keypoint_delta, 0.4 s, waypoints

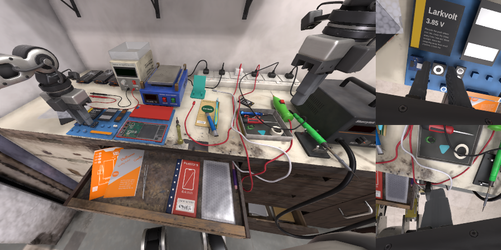R 257 161 247, 0 100 0, 95 0 31, 0. L -380 315 338, 0 100 -1, 99 0 -13, 25. Base. Head -8 45. Camera 432, 0 71 71, 100 0 0

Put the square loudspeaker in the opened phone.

R500500500496500499504500501 L500501500492500500508500498 B500500500
